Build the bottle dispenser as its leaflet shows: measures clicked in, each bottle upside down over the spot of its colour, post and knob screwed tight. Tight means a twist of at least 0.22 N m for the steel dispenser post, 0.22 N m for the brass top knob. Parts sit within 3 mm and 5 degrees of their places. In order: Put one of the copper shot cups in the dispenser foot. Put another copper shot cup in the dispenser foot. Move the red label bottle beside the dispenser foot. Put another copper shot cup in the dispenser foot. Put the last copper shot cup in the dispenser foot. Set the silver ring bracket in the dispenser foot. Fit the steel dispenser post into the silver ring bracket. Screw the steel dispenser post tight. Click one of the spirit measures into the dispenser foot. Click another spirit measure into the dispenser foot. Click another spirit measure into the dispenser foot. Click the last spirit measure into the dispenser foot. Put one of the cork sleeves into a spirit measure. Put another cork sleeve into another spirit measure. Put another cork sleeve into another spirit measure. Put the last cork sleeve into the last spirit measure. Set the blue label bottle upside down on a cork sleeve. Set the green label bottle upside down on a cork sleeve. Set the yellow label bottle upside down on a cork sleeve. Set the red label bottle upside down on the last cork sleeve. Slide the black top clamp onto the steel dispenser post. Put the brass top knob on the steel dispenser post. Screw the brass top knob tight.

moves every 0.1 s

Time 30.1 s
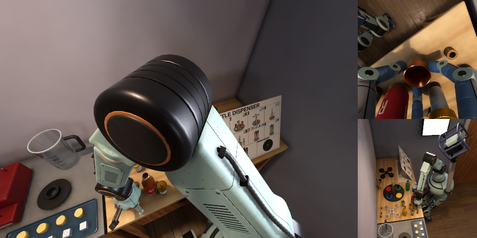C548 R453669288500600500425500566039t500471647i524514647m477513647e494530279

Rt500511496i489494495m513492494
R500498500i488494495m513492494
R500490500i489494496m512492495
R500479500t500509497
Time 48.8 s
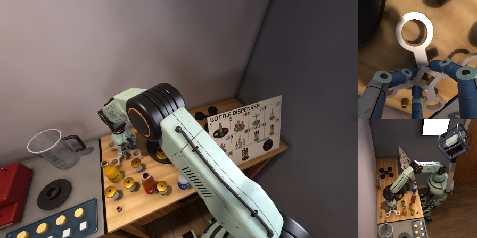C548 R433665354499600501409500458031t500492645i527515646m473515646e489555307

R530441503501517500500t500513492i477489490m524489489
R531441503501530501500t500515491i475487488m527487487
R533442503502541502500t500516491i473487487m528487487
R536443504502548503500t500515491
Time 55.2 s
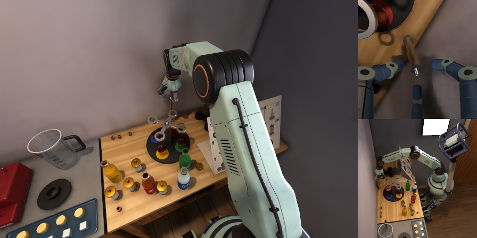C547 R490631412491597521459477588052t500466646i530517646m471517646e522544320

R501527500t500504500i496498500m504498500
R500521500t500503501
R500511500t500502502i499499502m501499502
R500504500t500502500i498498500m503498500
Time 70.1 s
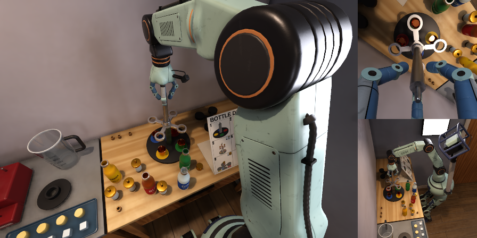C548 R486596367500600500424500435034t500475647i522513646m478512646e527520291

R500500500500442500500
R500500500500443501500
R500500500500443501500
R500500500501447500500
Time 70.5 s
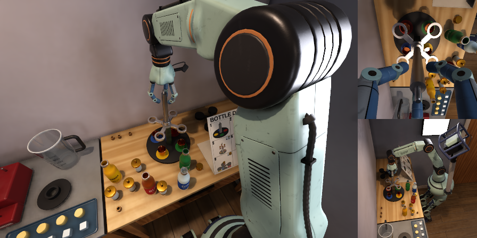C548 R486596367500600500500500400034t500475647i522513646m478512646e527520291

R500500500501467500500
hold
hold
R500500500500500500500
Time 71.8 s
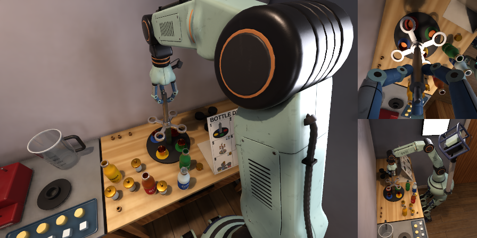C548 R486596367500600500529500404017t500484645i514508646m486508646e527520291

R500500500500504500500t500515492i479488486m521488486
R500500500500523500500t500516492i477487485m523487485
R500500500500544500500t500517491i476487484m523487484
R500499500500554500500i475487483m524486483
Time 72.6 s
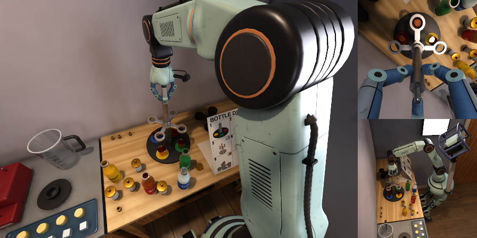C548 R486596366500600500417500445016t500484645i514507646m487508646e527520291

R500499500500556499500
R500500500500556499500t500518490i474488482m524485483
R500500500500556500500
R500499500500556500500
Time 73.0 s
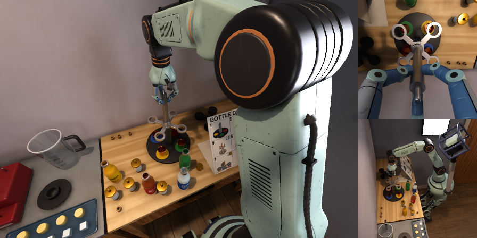C548 R486596367500600500403500526016t500484645i514507646m487508646e527520291

R500499500499556500500
R500500500499555500500
R500500500500555500500
R500499500500556500500
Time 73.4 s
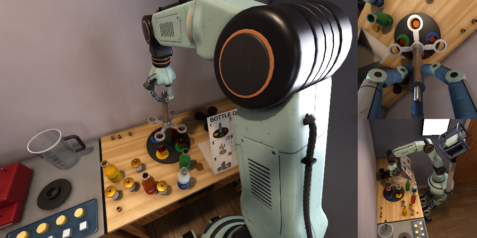C548 R486596367500600500453500589016t500484645i514507646m487508646e527520291

R500499500500557500500
R500500500500556500500
R500499500500556500500
R500499500500556500500
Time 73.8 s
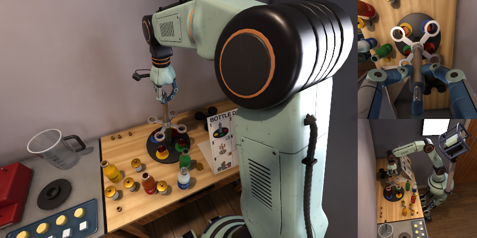C548 R486596366500600500535500594016t500484645i514507646m487508646e527520291

R500500500500556500500
R500500500500556500500
R500499500499555500500
R500499500499556500500i474489482m524484482
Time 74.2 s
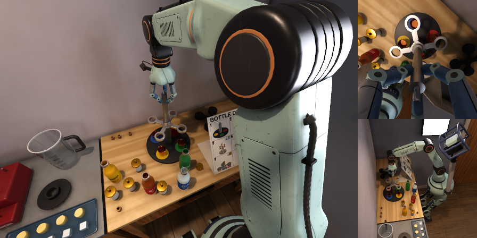C548 R486596366500600500593500537016t500484645i514507646m487508646e527520291

R500500500500556499500
R500499500500555499500
R500499500500556500500
R500499500500556500500
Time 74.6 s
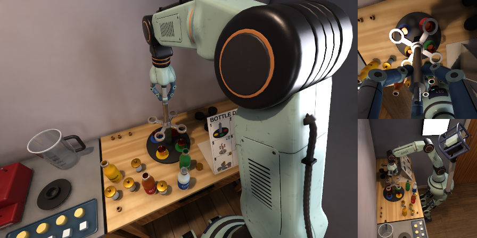C548 R486596366500600500589500455016t500484645i514508645m486508646e527520291

R500499500500552500500
R500499500500533500500
hold
hold
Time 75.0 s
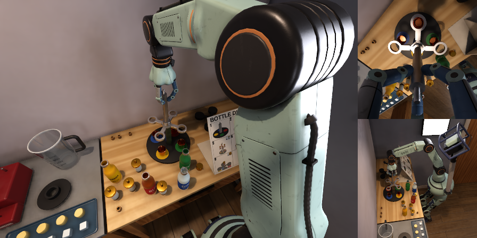C548 R486596366500600500565500424016t500484645i514508645m486508646e527520291

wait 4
R500498500
hold
hold
Rt500509495i486494492m513492492
Rt500499500i499500500m501500500
Rt500498500i502501500m498501500
R500499500500497500500t500496500i503502500m497502500
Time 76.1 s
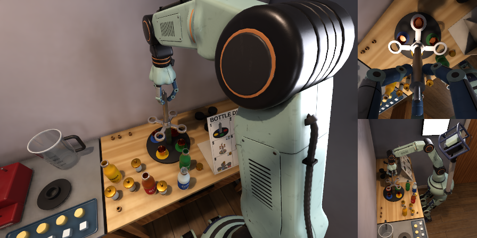C548 R486596367499600500566501425020t500482646i516509646m484509646e527520291

R500500500500486500500t500494500i505503499m494503499
R500500499500473500500t500494501i506503500m494503500
R500500499500459500500i504503501m496502501
R500500500500448500500m498501501
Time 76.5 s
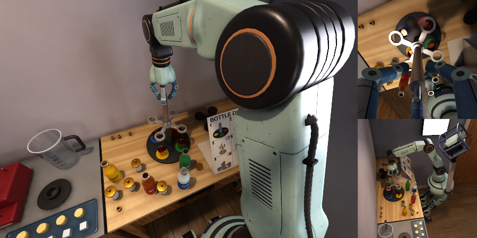C548 R486596366500600500593500464033t500476646i521512646m479512646e527520291

R500500500500444500500
R500500500500443500500
R500500500500443500500
R500500500500442501500
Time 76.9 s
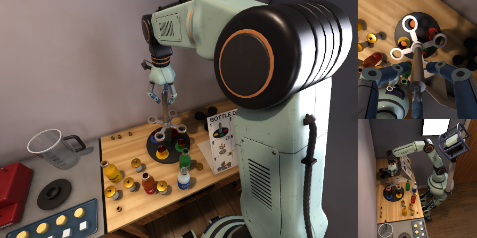C548 R486596366500600500588500547033t500476646i521513647m478512647e527520291

R500500500500442501500
R501500500500443500500
R500500500500443500500
R500500500500443501500
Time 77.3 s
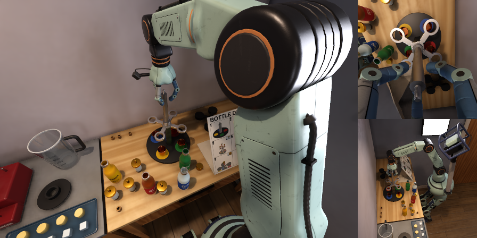C548 R486596366500600500522500598033t500476646i521513647m478512647e527520291

R500500500500442501500
R500500500501442500500
R500500500501442500500
R500500500500443500500
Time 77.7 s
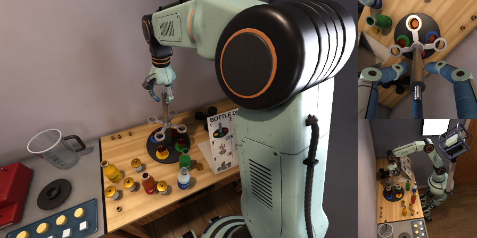C548 R486596366500600500439500580033t500476646i521513647m478512647e527520291

R500500501500442500500
R500500501500442500500
R500500500500443500500
R500500499500443500500
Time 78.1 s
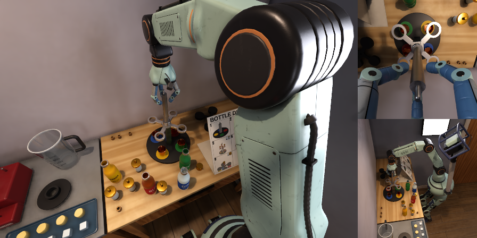C548 R486596366500600500400500506033t500476646i521513647m478512647e527520291

R500500500500443500500
R500500500500442500500
R500500500500443500500
R500500500500443501500
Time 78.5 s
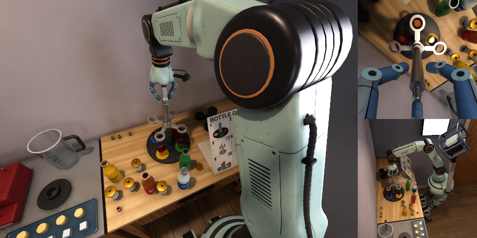C548 R486596366500600500431500428033t500476646i521513647m478512647e527520291

R500500500500442501500
R500500500501442500500
R500500500501443500500
R500500500500446500500
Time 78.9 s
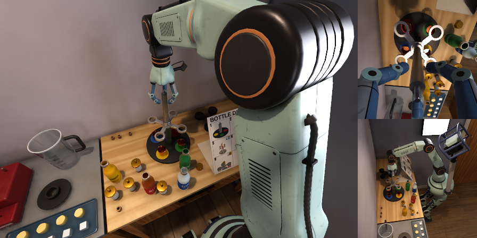C548 R486596366500600500510500400033t500476646i521513647m478512647e527520291

R500500500500467500500
hold
R500500500500498500500
hold
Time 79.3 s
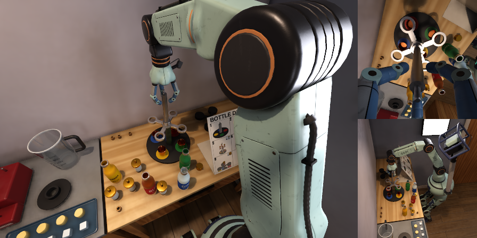C548 R486596367500600500529500404033t500476646i521513647m478512647e527520291

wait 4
R500501500
hold
hold
hold
Rt500505500i496497500m505498500
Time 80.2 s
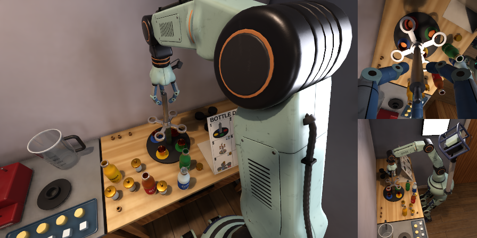C548 R486596367500600500529500404033t500476646i521513647m478512647e527520291

hold
Rt500505500i496497500m505497500
Rt500505500i496497500m505497500
Rt500505500i496497500m504497500
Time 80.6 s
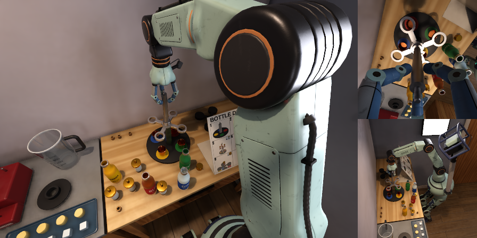C548 R486596367500600500529500404022t500482647i517510647m484510647e527520291

Rt500504499i495497498m505497498
Rt500509495i487493493m513492492
Rt500515492i481489488m520489487
R500500500500513500500t500513493i484491490m517490490
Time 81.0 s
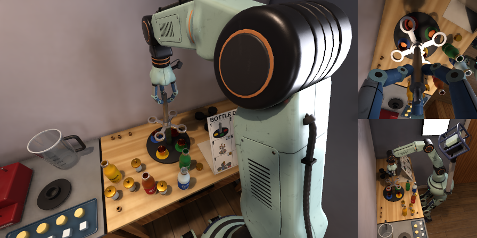C548 R486596366500600500527500404016t500484646i514508646m486509646e527520291

R500499500500535500500t500510495i487493492m513492492
R501499500500550500500i486493492m513491492
R501499500500555500500t500512494i484492491m515490491
R500499500500556500500t500514493i481490489m518488489
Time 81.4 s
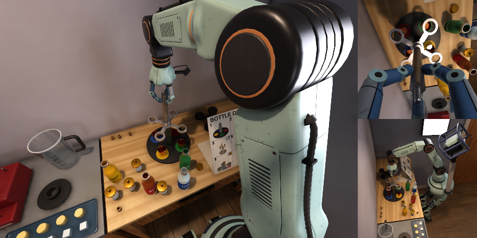C548 R486596367500600500456500410016t500484646i515508646m486509646e527520291

R500499500500556500500t500516491i479489486m520487486
R500499500499556500500t500517491i478489486m521486486
R500499500499555500500
R500499499500556499500
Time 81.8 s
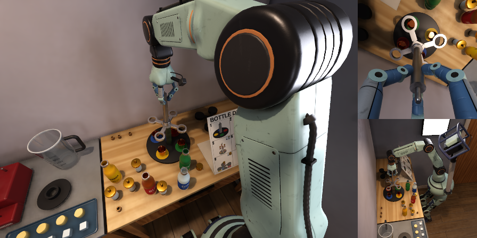C548 R486596367500600500404500473016t500484646i515508646m487509646e527520291

R500499499500556499500
R500499500500556500500
R500499500500556500500
R500499499500556500500
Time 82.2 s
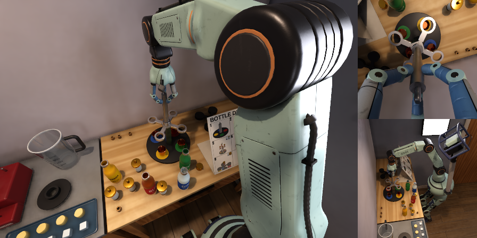C548 R486596367500600500416500554016t500484646i514507646m487508646e527520291

R500499500499556500500
R500499500499556500500
R500499500500555500500
R500499500500555500500
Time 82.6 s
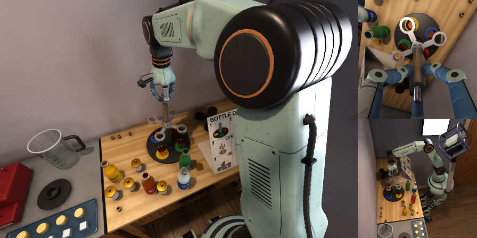C548 R486596367500600500483500599016t500484646i514507646m487508646e527520291

R500499500500556500500m520486486
R500499500500556500500
R500499500500556500500
R500499500500556500500
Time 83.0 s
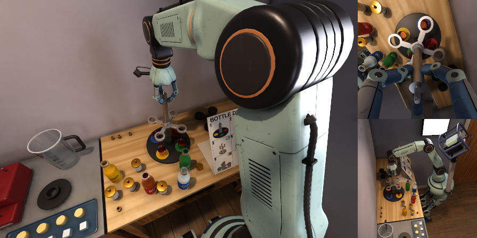C548 R486597366500600500562500578016t500484646i514507646m487508646e527520291

R500499500500556500500
R500499500500556500500
R500499500499555500500
R500499500499556499500
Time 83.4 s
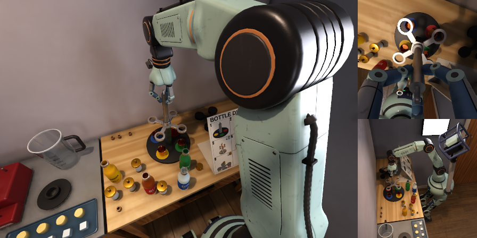C548 R486597366500600500600500506016t500484646i514507646m487508646e527520291

R500499500500557499500m519485486
R500499500500556500500
R500499500500555500500
R500499500500544500500
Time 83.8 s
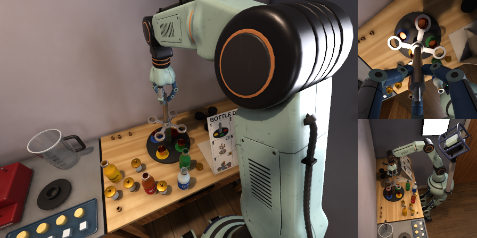C548 R486597366500600500573500432016t500484646i514508646m486508646e527520291

R500499500500521500500
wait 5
R500498500
hold
hold
Rt500509496i488495494m510492494
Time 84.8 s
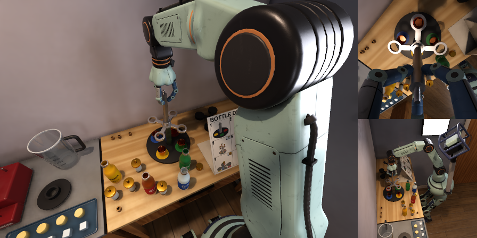C548 R486597366500600500566500425016t500484646i514508646m486508646e527520291

R501497500t500499500i499500500m501500500
Rt500498500i502501500m498501500
R500499500500498500500t500496500i504502500m497502500
R500500500500487500500t500494500i506503500m494503500
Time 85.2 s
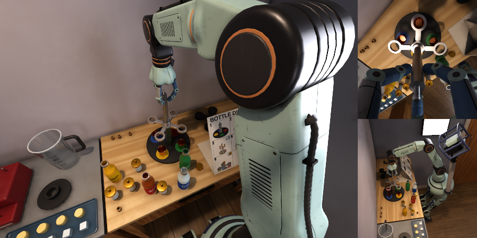C548 R486596367500600500568500427023t500480646i517509646m483510646e527520291

R500501500500475500500t500494500i505503500m494503500
R500500500500461500500m496502500
R500500500500451500500
R500500500500447500500
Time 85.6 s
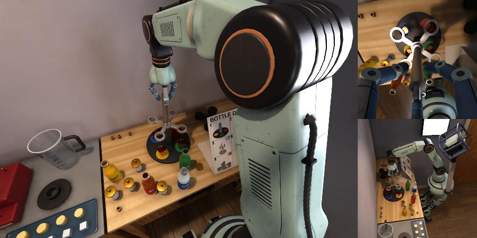C548 R486596367500600500598500481033t500475646i521512646m479512646e527520291

R500500500500446500500
R500500500500447500500
R500500500500446501500
R500500500500445501500
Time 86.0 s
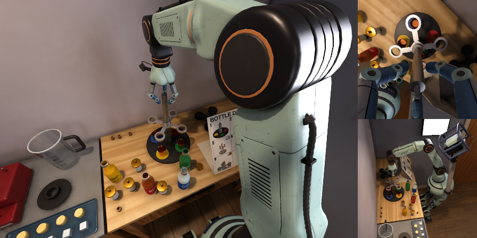C548 R486596367500600500581500558033t500475646i521512646m479512646e527520291

R500500500500446500500
R500500500500447500500
R500500500500446501500
R500500500500445501500
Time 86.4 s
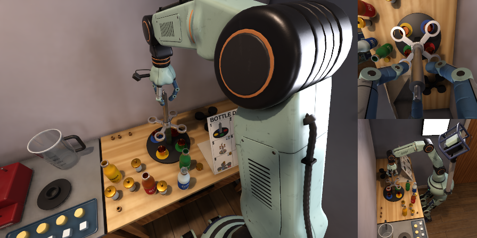C548 R486596366500600500514500599033t500475646i521512646m479512646e527520291

R500500500501445500500
R500500500501447500500
R500500500500446500500
R500500500500445500500
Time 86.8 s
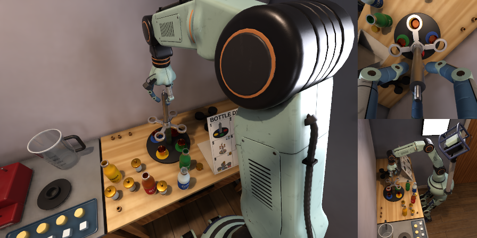C548 R486596366500600500438500578033t500475646i521512646m479512646e527520291

R500500500500449500500
R500500500500469500500
R500500500500489500500
hold
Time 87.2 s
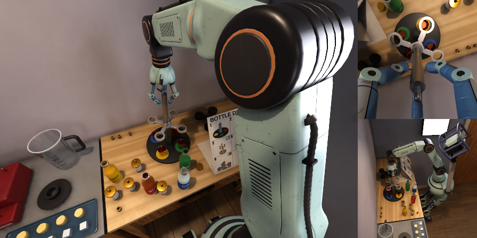C548 R486596366500600500413500549033t500475646i521512646m479512646e527520291

hold
hold
hold
R500501500
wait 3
Rt500504500i497499500m504498500
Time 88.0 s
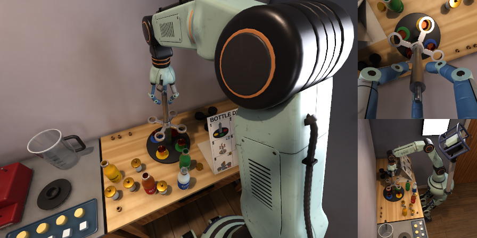C548 R486596366500600500413500549033t500475646i521512646m479512646e527520291

hold
Rt500504500m504498500
Rt500504500i497498500m504498500
Rt500504500i497498500m504498500
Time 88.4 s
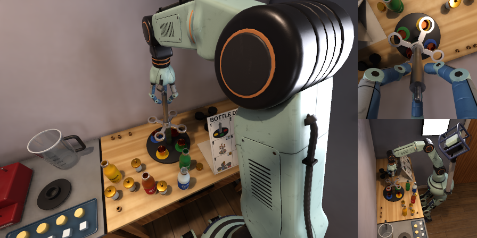C548 R486596366500600500413500549025t500480646i518511646m483510647e527520291

Rt500504500i497498500m504498500
Rt500504500i497498500m502499500
Rt500499500i497498500m500500499
Rt500503498i496498498m506496497
Rt500512494i486492492m517490491
Rt500518491i480488487m523487486
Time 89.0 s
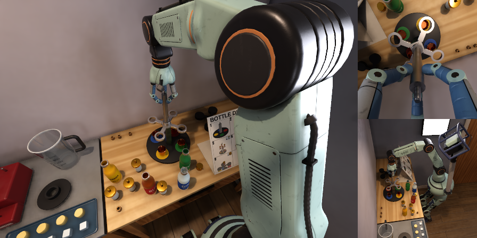C548 R486596366500600500413500549017t500484646i514508646m486508646e527520291

hold
R500500500500511500500i481489488
R500500500500530500500
R500500500500544500500m520487487
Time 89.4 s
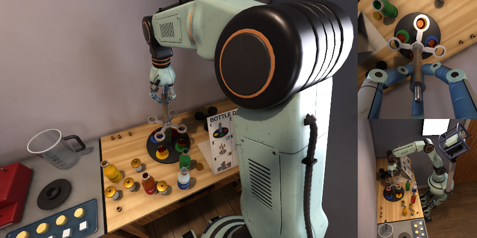C548 R486596367500600500431500572016t500484646i515507646m487509646e527520291

R500500500500548500500t500517491i479489487m521486486
R499500500499549500500t500519489i476488484m523484483
R499500500499548500500t500521488i473487482m526483481
R500500500500549500500t500523487i472486480m527482479
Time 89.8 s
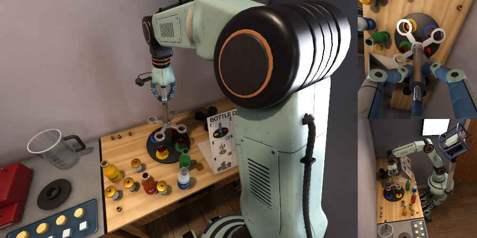C548 R486597366500600500497500600016t500484646i514507645m487508646e527520291

R500500500500549500500
R499500500500541500500
R499499500500529500500
R500499500500521500500t500520489i475487484m524483483
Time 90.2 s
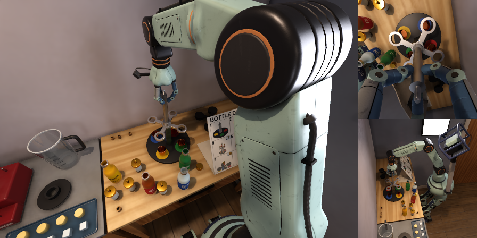C548 R486597366500600500549500587015t500485646i514508645m487508646e527520291

R500500500500518500500t500518491i478489486m521485485
R500500500500517500500t500516492i480491488m519486487
R500499500500517500500t500517491i478490487m520485486
R500500500500517500500t500519489i476489484m522483483
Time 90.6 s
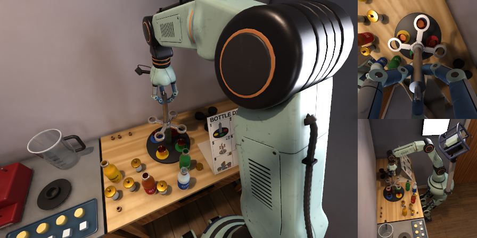C548 R486597366500600500570500571016t500484646i515507645m487508646e527520291

R499500500500518500500t500518490i477490485m521484485
R500499500500518500500t500516492i480491488m518486488
R500499501500517500500t500517491i478490487m520485486
R500500501500517499500t500519489i475489484m522483484
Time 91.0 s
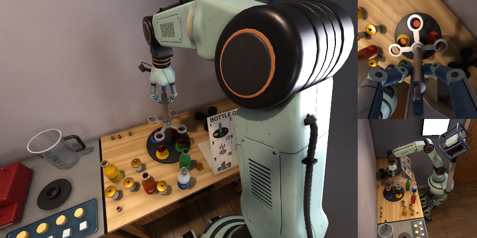C548 R486597366500600500586500551016t500484646i515507645m487508646e527520291

R500500500500518499500t500522488i473488482m525482481
R500499501500518500500t500523487i471487480m526481480
R500499501500518500500i471488480m525480480
R500499501500517500500i470489480m524479480
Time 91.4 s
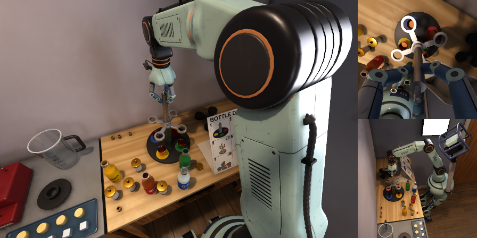C547 R486597366500600500596500526015t500485646i516505645m489510646e527520291

R500499501500517500500
R500499501500518500500
R500499501500518500500i469491480m522477481
R500499501500514500500i468493480m521476481
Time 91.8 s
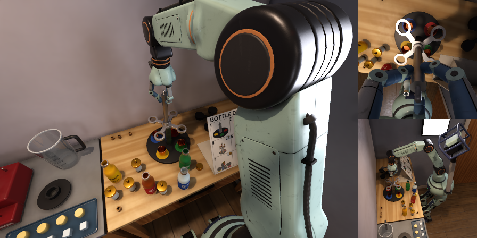C547 R486597366500600500600500502015t500485646i517504645m490511645e527520291

R500499502500507500500
Rt501522487i467494480m519474481
hold
Rt501522487i466495479m519473480
R500499501501505500500
